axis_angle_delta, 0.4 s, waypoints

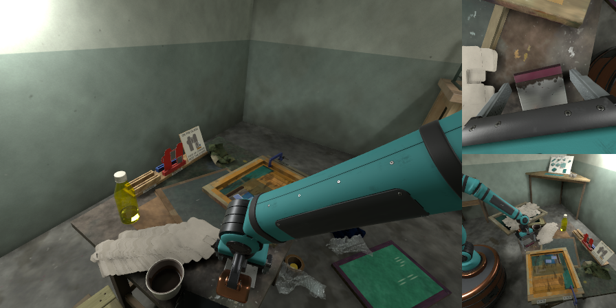R 601 19 15, 14 -26 -96, -88 -47 0, 110. Camera 395 325 569, 57 -64 -52, -72 -69 6

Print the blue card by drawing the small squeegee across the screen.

position: 0.0 0.0 0.0; rotation: -0.06 0.20 0.98 0.3; gripper: 7.5
